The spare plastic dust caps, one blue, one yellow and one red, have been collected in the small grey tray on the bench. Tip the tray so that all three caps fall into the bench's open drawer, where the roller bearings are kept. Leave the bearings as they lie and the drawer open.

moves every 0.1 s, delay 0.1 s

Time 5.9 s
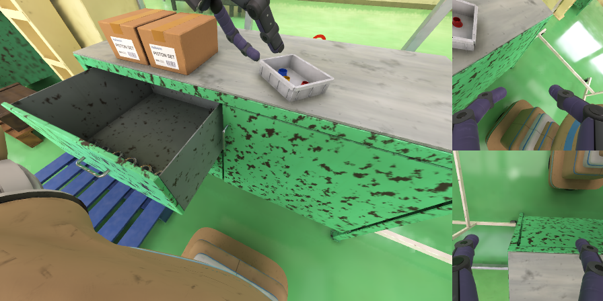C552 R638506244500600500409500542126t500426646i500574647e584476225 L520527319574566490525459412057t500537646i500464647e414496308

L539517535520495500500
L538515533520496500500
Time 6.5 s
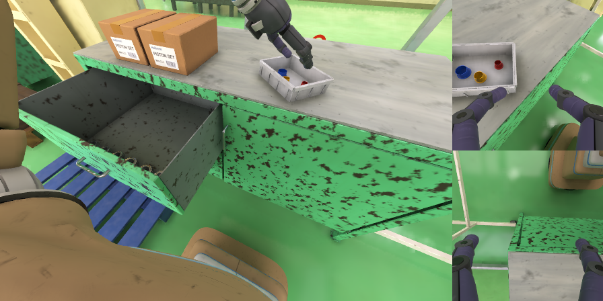C552 R638507244500600500409500542126t500426646i500574647e583476225 L543538341572565522532497405057t500537646i500464647e437492310

hold
hold
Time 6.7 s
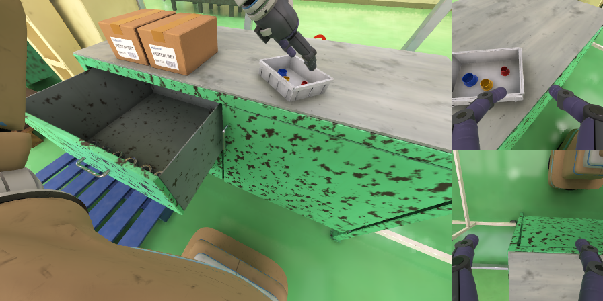C552 R638507244500600500409500542126t500426646i500574647e583476225 L544539342572565525532500405057t500537646i500464647e439492310

hold
hold
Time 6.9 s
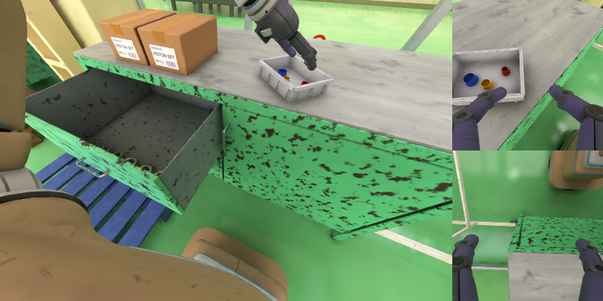C552 R638507244500600500409500542126t500426646i500574647e583476225 L544539342572565525533500406057t500537646i500464647e439492310

hold
hold
L499498499
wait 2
L500499500t500499500i500501500
L505503503t500495500i500505500
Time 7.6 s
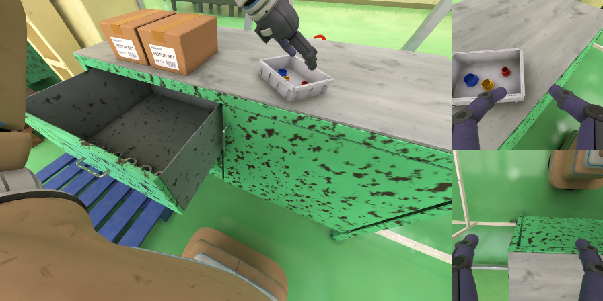C552 R638507244500600500409500542126t500426646i500574647e583476225 L544539342572565525533500406057t500537646i500464647e439492310

L512509507500499500500
L521517512500498500500t500495500i500505500
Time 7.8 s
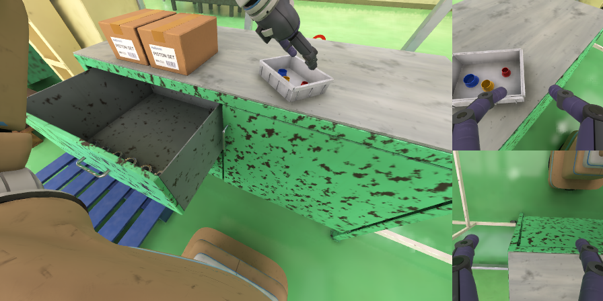C552 R638507244500600500409500542126t500426646i500574647e584476225 L546540344572565525533500406052t500534646i500466647e442494311

L529523516500498499500t500495500i500505500
L530525516500498499500t500494500i500505500
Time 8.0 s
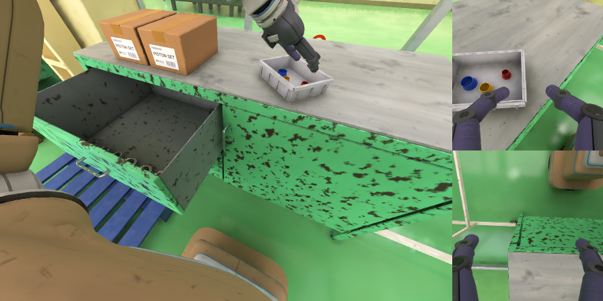C552 R638507244500600500409500542126t500426646i500574647e584476225 L550543346571565526534500406047t500532646i500468647e445495311

L526524514501498500500t500494500i500505500
L520523510t500494500i500505500
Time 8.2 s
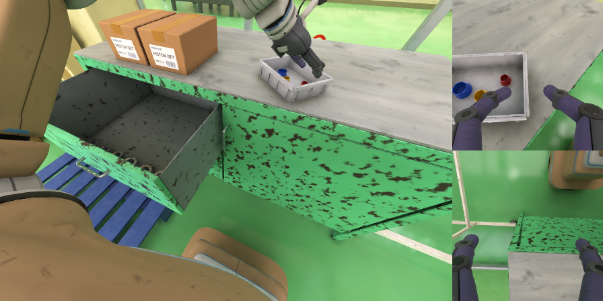C552 R638507244500600500409500542126t500426646i500574647e583476225 L556549350571565527535499407041t500529646i500471647e453499313

L513522506501499499500t500494500i500505500
L508521503t500494500i500505500
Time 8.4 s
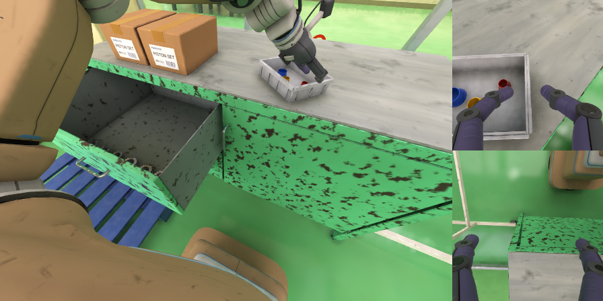C552 R638507244500600500409500542126t500426646i500574647e583476225 L562555353571565528536500407032t500524646i500475647e460504314

L505518502t500494500i500505500
L503514501t500494500i500505500
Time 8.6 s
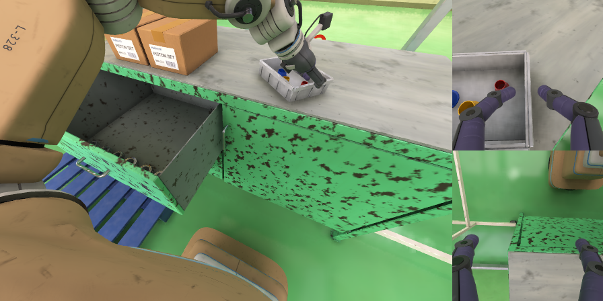C552 R638507244500600500409500542126t500426646i500574647e583476225 L563559353571565528537500407027t500521646i500477647e461506314

L502512500t500494500i500505500
L500506500t500494500i500505500
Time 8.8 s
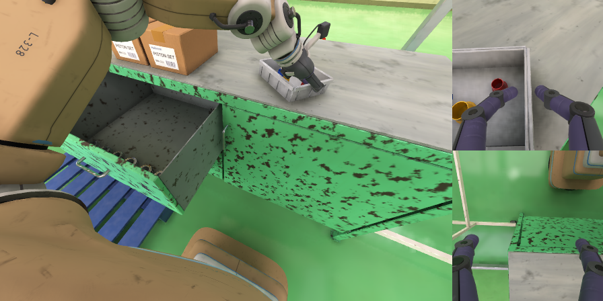C552 R638507244500600500409500542126t500426646i500574647e583476225 L565563354571564528537500407019t500516646i500481647e462509315

L499501500t500494500i500505500
Lt500494500i500506500
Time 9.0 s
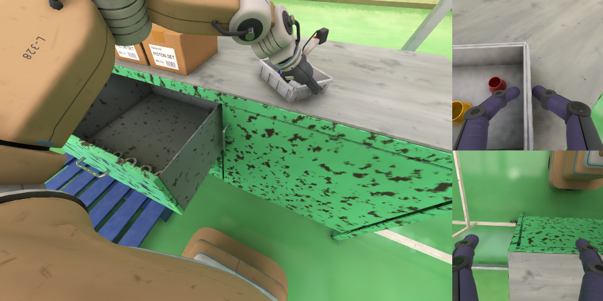C552 R638507244500600500409500542126t500426646i500574647e583476225 L565564354571564528537500407012t500512646i500483647e462509315

Lt500494500i500506500
Lt500495500i500506500
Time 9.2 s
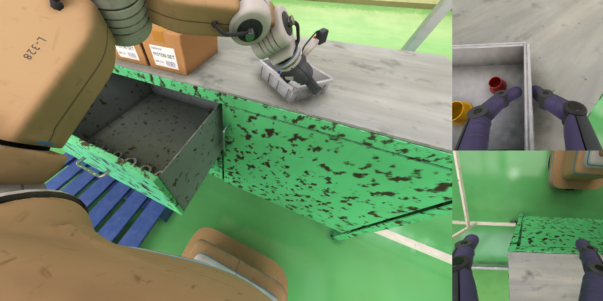C552 R638507244500600500409500542126t500426646i500574647e583476225 L565564354571564528537500407005t500508646i500487647e462509315

Lt500499500i500506500
Lt500495497i500507497
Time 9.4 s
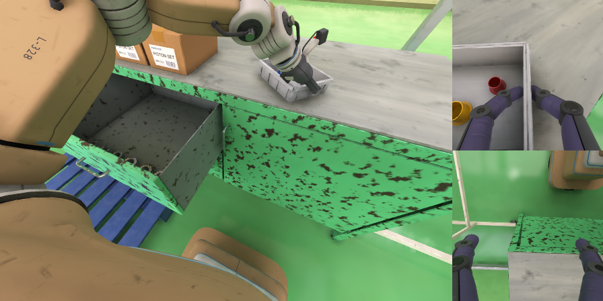C552 R638507244500600500409500542126t500426646i500574647e583476225 L565564354571564528537500407001t500507647i500489648e462509315

Lt500486492i500520489
Lt500477487i500531481
Lt500476485i500533478
Li500533479
Lt500477486
hold
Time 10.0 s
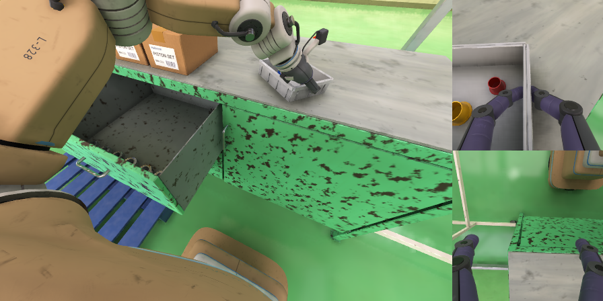C552 R638507244500600500409500542126t500426646i500574647e583476225 L565564354571564528537500407000t500505645i500491646e462509315

hold
L498498499
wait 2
L498494499501500500500
L498489499503500501500
